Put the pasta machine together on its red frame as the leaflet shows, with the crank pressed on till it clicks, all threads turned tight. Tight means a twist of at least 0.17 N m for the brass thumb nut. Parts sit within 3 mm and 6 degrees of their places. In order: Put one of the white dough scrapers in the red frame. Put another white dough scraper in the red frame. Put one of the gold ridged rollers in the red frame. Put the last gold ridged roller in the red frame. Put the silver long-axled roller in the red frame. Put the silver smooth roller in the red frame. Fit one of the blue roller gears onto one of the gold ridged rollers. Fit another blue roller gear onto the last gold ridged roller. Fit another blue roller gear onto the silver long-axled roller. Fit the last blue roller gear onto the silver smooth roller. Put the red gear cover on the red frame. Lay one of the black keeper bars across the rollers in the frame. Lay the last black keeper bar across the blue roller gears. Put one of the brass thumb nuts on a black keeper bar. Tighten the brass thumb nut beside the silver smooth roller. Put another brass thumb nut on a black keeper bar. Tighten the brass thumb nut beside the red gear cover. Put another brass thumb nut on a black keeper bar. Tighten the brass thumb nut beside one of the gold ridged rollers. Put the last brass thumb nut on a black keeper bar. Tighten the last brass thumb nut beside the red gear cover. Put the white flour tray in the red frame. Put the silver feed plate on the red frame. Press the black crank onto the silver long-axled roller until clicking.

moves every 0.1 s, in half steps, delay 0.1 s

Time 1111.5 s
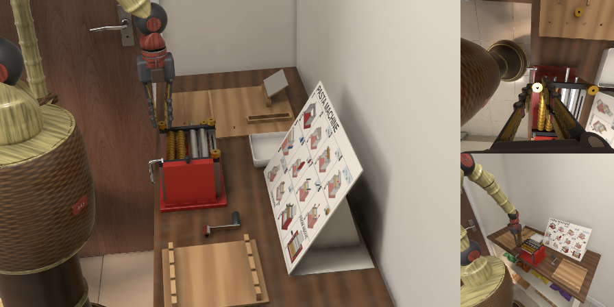C531 R445713650499600498600501510022e384560634

R498496500501616496500
R498496500501616496500
R498496500500610498500
R498496500500570500500
R498496500498528500500
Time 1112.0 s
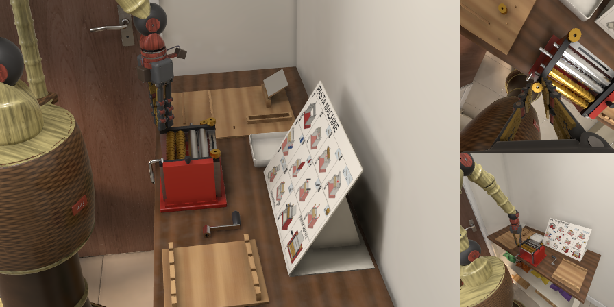C531 R445713650499600499560500420022e383560633

hold
hold
R498496500500500498510
hold
hold
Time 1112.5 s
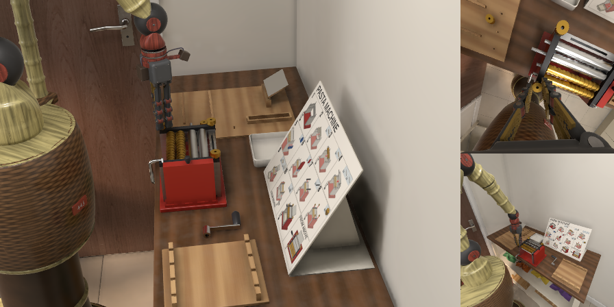C531 R445713650499600499549499413022e383560633

hold
hold
hold
R496498499500492500500
R496498499500454500500
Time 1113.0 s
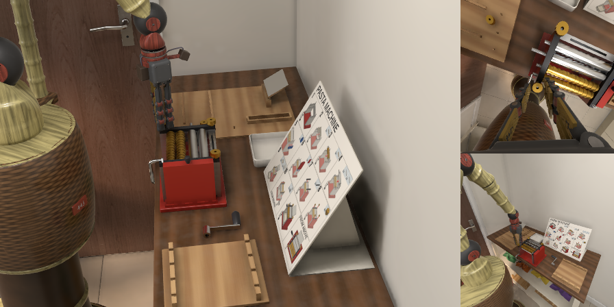C531 R445713651499600499549499413032e383559633

R498498500500410502500
R498496498500388502500
R498496498502384502500
R496496499502384500500
R496498499500382500500
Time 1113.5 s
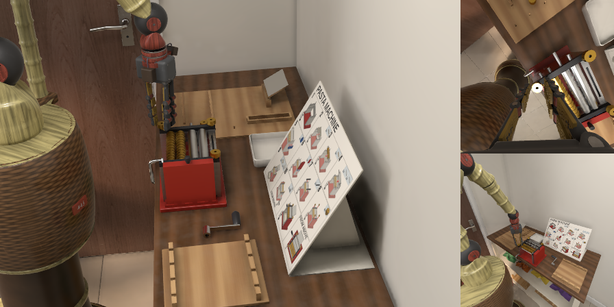C531 R445713651499600499595501468032e384559634

R496498499500382500500
R498498500500384502500
R498496498500384502500
R498496498500384502500
R496496499502384502500
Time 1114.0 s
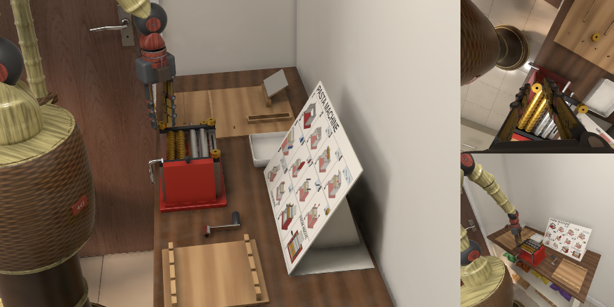C531 R445713651499600498575502566032e384559634

R496498499502384500500
R496498499500382500500
R496496499500382500500
R498496500500384502500
R498496498500384502500
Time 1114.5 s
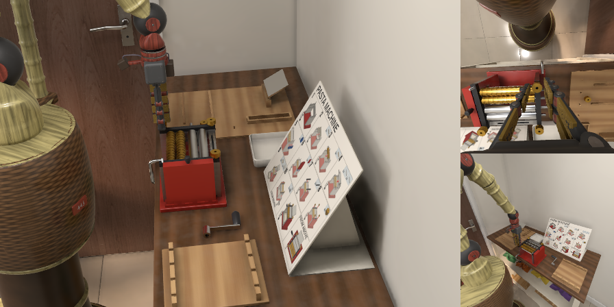C531 R444713651499600499480501598032e384559634

R498498498500384500500
R498498500500384500500
R496496499500384500500
R498496500500382502500
R498496500500382502500
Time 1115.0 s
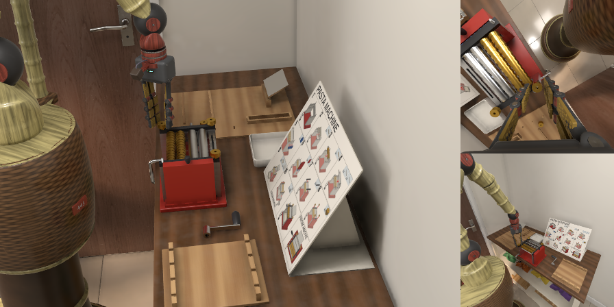C531 R445713651499600499406500533032e384559634

R498498500502384502500
R498498500502384500500
R497496497500384500500
R496496499500384500500
R498496500500382500500
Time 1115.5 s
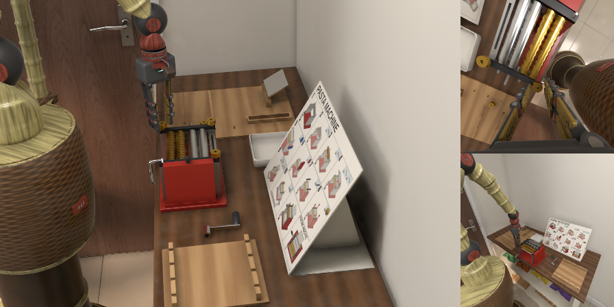C531 R445713650499600499424499435032e384559634

R498498500500382502500
R498496500500392502500
R498496500502430500500
hold
R497498497500496500500
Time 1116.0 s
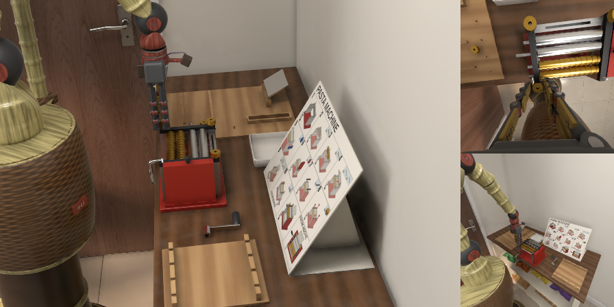C531 R445712651499600499506499400032e384559634

hold
hold
R498496500500500500483
R496496499
hold
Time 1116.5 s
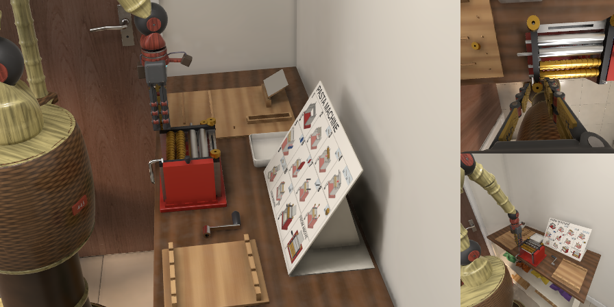C531 R445713651499600499508499400032e385559634

hold
hold
hold
hold
hold
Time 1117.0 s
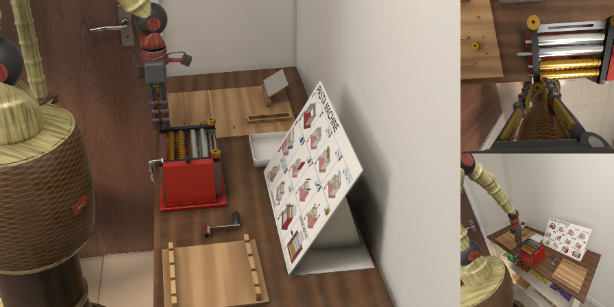C531 R445713651499600499508499400022e384559634

R498498500500508498490
R498498500500546498500
R498498500500588498500
R498498500500612500500
R496498499500616500500
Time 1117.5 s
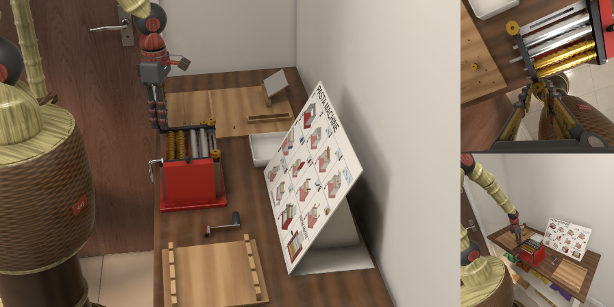C531 R445713651499600499467499405022e384559634

R496498499500618498500
R496498499500618498500
R496498499500618498500
R496498499500616500500
R496498499500616500500
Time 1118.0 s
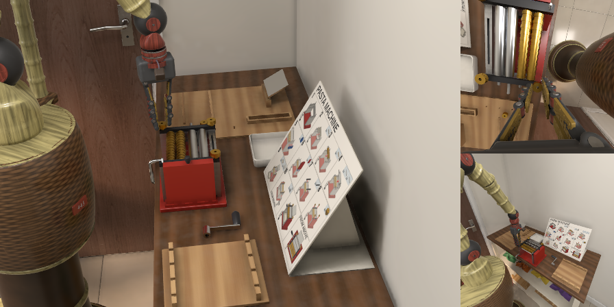C531 R445713650499600499402499481022e384559634

R496498499500618498500
R496498499500618498500
R496498499500616498500
R496498501500616498500
R496498501500618498500
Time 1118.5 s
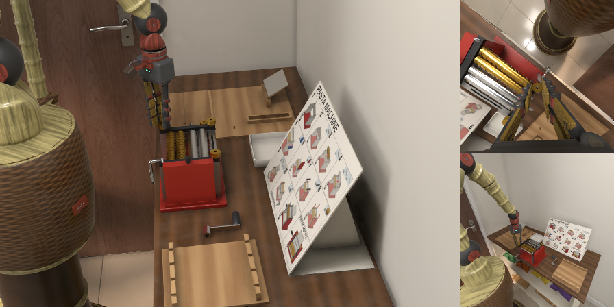C531 R445713650499600499434500575022e384559634

R496498501500618498500
R498498502500618498500
R498498502500616498500
R498496502500616498500
R498496502500618498500
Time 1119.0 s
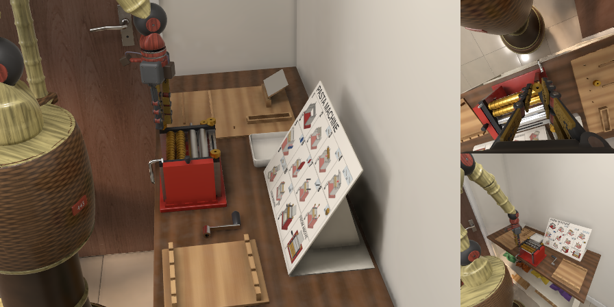C531 R445713650499600498532502595022e384559634

R498496502500618498500
R498496502500616498500
R498496500500616498500
R498496500500618498500
R498496500500618498500
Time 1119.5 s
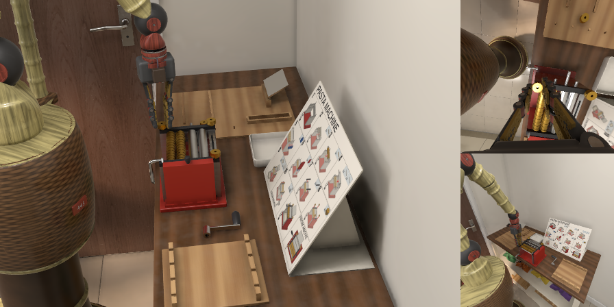C531 R445713650499600498598502520022e384559634

R498496500501616496500
R498496500501616496500
R498496500498618498500
R498496500498610498500
R498496500498570498500
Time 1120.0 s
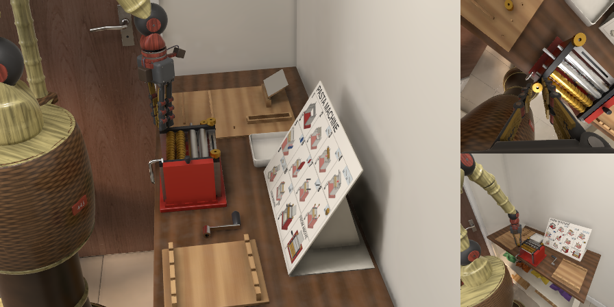C531 R445713651499600499566500425022e384559634

R498496500500528498500
hold
hold
R498496500500500500510
hold
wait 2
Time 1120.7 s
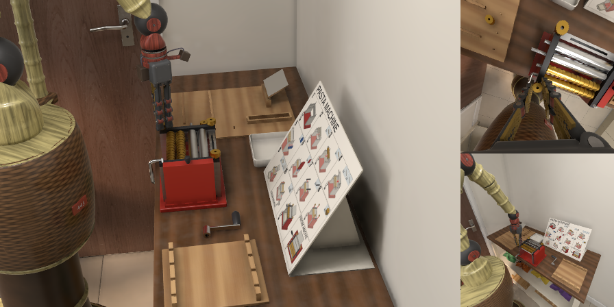C531 R445713651499600499548499413022e384559634

hold
R497498497
R497498497500492500500
R497498497500456500500
R496496499500416500500
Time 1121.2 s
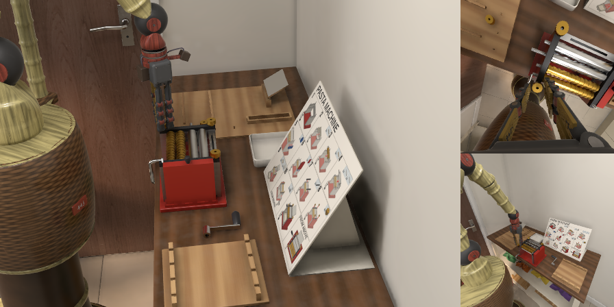C531 R445713651499600499550499414032e384559634

R496496499500392500500
R498496500500388500500
R498498500502388502500
R498498500502390502500
R498496498500390500500
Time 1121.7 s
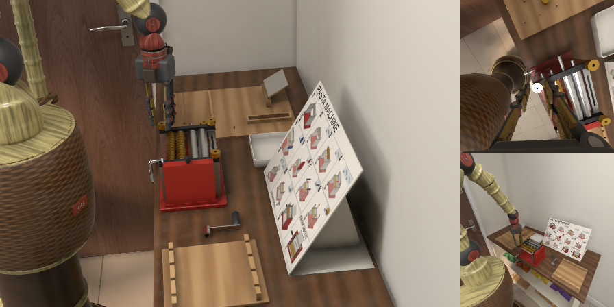C531 R445713651499600499599501484032e384559634

R497496497500388500500
R496496499500388502500
R498498500500390502500
R500498500500390500500
R498496500502388500500
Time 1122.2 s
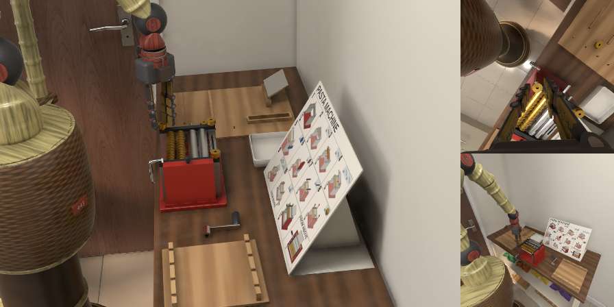C531 R445713651499600498567502574032e384559634

R496496499502388502500
R497496497500390502500
R498498498500390500500
R498498500500388500500
R496496499500388500500
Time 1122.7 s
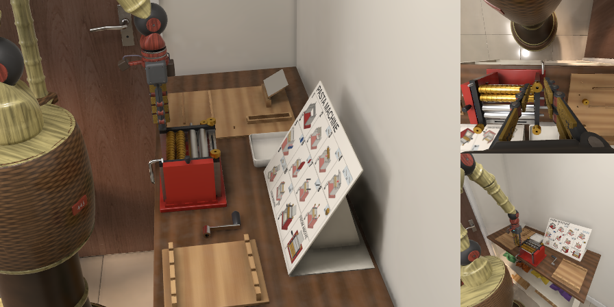C531 R445713650499600499475501597032e385559634

R496496499500388502500
R498496500500390502500
R498498500500390500500
R498498500502388500500
R496498499500388500500
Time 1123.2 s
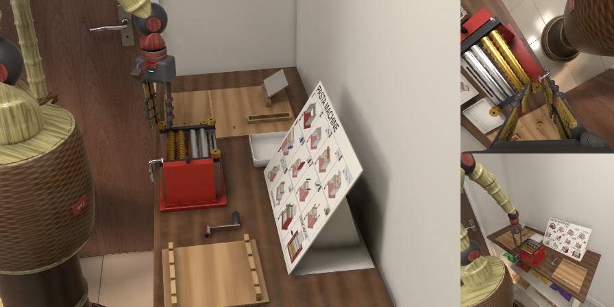C531 R445713651499600499405500532032e385559634

R497496497500390500500
R496496499500390502500
R496496499500388502500
R498498500500388500500
R498498500502390500500
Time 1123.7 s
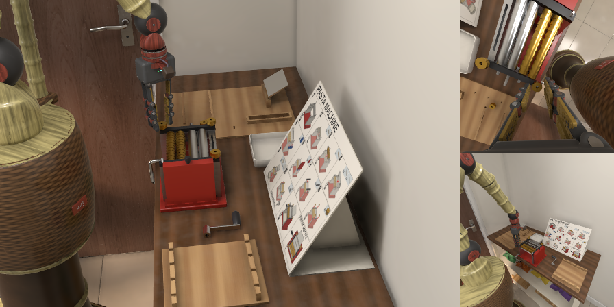C531 R445713651499600499416498446032e385559634

R496496499500396502500
R497496497500432500500
Re494512499
hold
hold
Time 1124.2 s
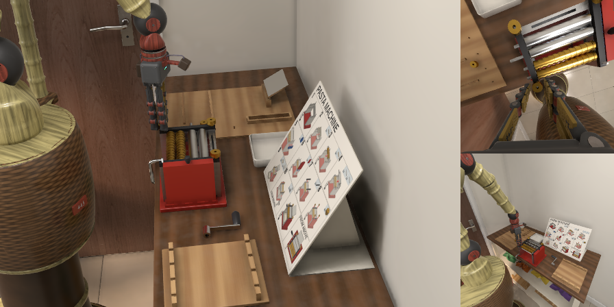C531 R445713651499600499481499402032e384559634

R498496500500500500480
hold
hold
hold
hold
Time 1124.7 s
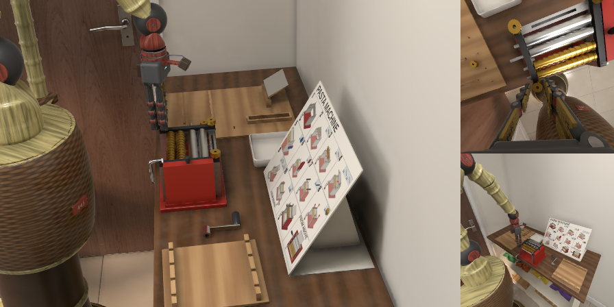C531 R445713651499600499481499402028e384559634

hold
hold
hold
R498498498500508500500
R498498498500542500500
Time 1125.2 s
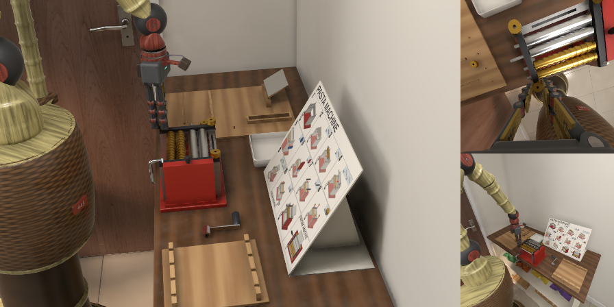C531 R445713651499600499481499402022e384559634

R498498498500582498500
R498498500498602498500
R496498499498606498500
R496498499500608500500
R496498499500608500500
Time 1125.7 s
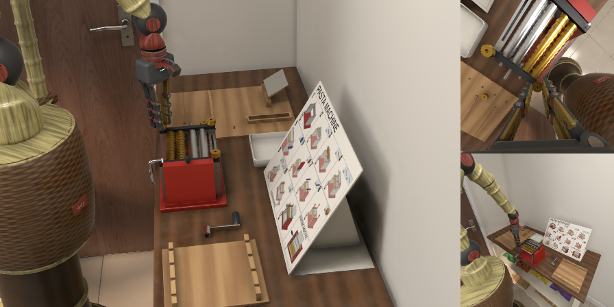C531 R445713651500600498424499435022e384559634

R496498499500608498500
R496498499500606498500
R496498499500606498500
R496498499500606498500
R496496499500608498500
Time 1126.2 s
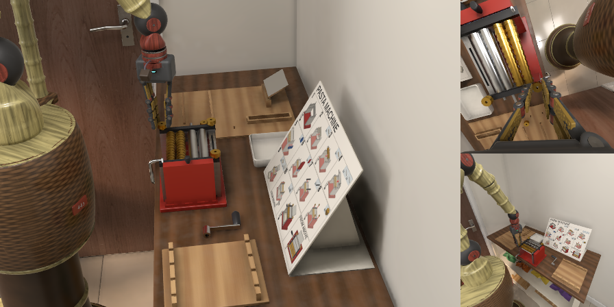C531 R445713650499600498403500525022e384559634

R496496499500608498500
R496496501500608498500
R496496501500606498500
R496496501500606498500
R496496501500606498500
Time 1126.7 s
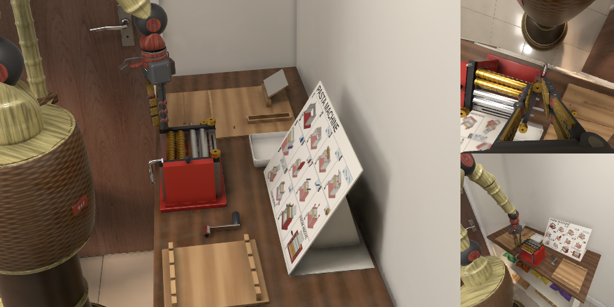C531 R445713650499600498465501593022e384559634

R498496502500608498500
R498496502500608498500
R498496502500608498500
R498496502500600498500
R498496500500564498500
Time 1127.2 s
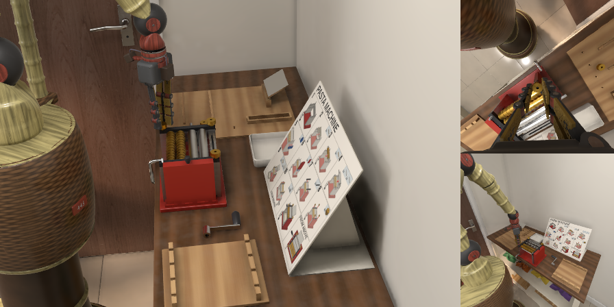C531 R444713650499600498556502583022e384559634

R498496498502526500500
hold
hold
R498496498498546498500
R498496498498582498500
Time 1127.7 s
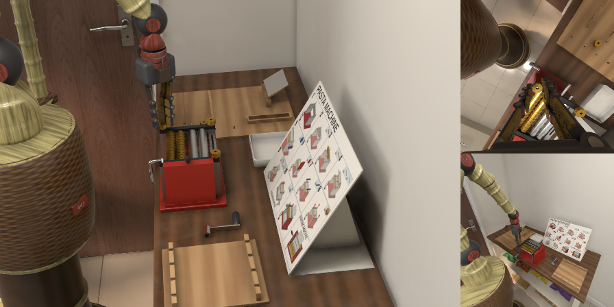C531 R444713651499600499577501564022e384559634

R498496498498566498500
R498498498500528500500
hold
Re496506501
hold
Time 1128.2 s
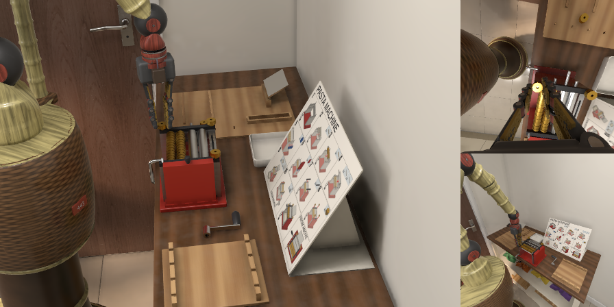C531 R445713650499600499596501530022e384559634

hold
R498496502500534498500
R498496502500568498500
R498496500500584498500
R498498500500578500500
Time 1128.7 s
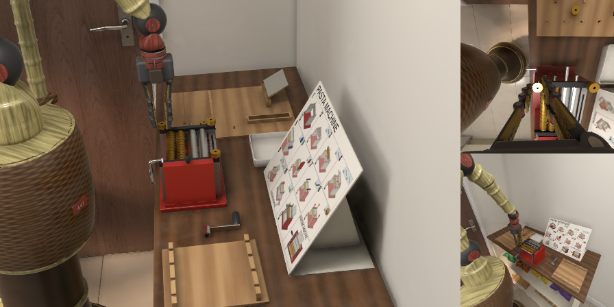C531 R444713650499600499600501507022e383560633

R498498500500552500500
hold
hold
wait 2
R497498497500502500518
hold
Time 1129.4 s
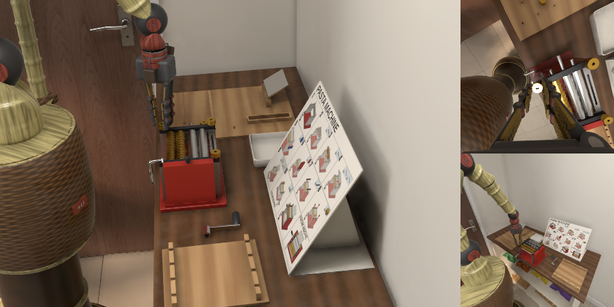C531 R445713651499600499596501471022e384560633

hold
hold
R498496500
hold
R498492500
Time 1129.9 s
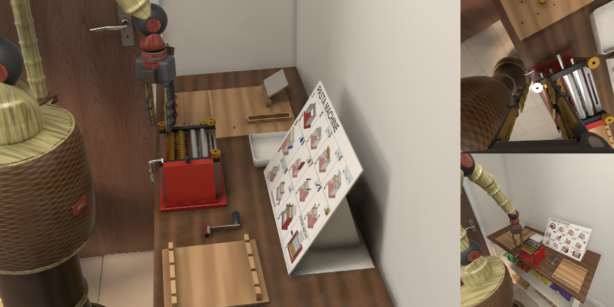C531 R445713651499600499595501470040e384560633

R496470499500498498500
R496446499500494498500
R499442504500482500500
R502458509500468502500
R508482520500462502500
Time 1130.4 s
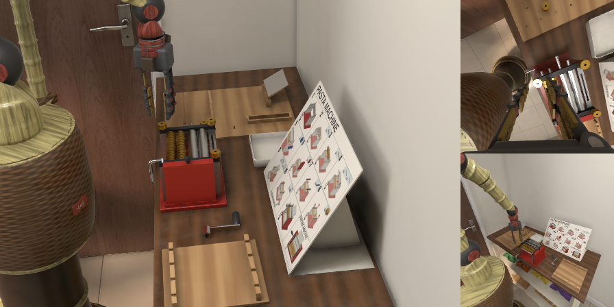C531 R444704651499600499598500478040e377557632

R512500527500460500500
R513510532500460500500
R513512534500460500500
R512512536500460500500
R512514536502460500500
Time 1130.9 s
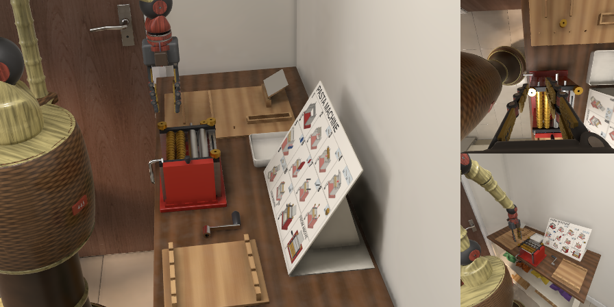C531 R449705659499600498599501514040e381558635

R512516536502460500500
R514516536502460498500
R514516536502460498500
R514516536502462498500
R514516536500462500500
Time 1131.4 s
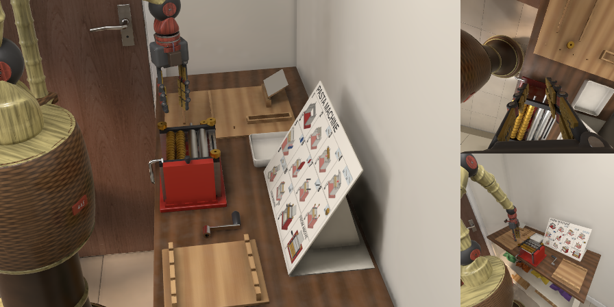C531 R453710669499600499587501548040e388561640

R516518536500460500500
R514518536502460500500
R514518536502460498500
R514516536502460498500
R514516538500460498500
